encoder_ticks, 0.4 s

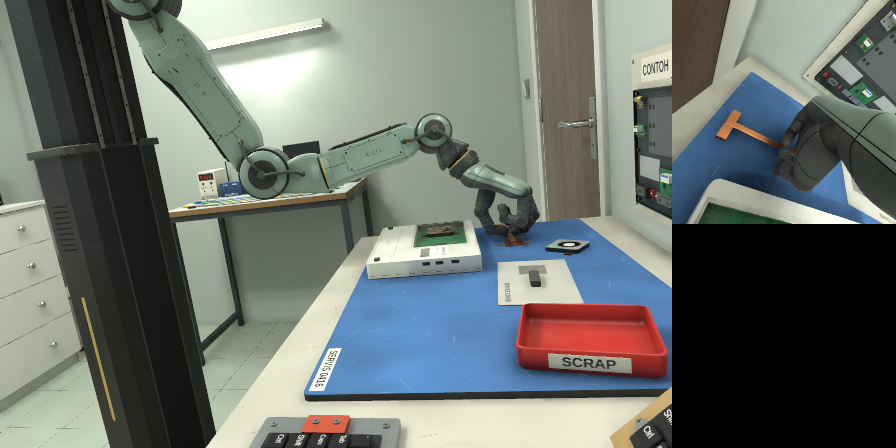R joints -19 20 82 -14 -65 22, 696 187 11, 4 0 -100, 100 -1 4, 0, tips 22 44 128, 25 66 130, 8 53 83, -14 49 74. Torso joints 683. Base. Camera 723 -813 273, -36 91 -19, 93 34 -14
1828,2270,2979,1891,1312,2293,0,22,44,128,25,66,130,8,53,83,-14,49,74,683,0,0,2048

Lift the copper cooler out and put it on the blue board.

1828,2267,2976,1890,1321,2295,0,22,44,128,25,66,131,8,53,83,-14,50,73,683,0,0,2048
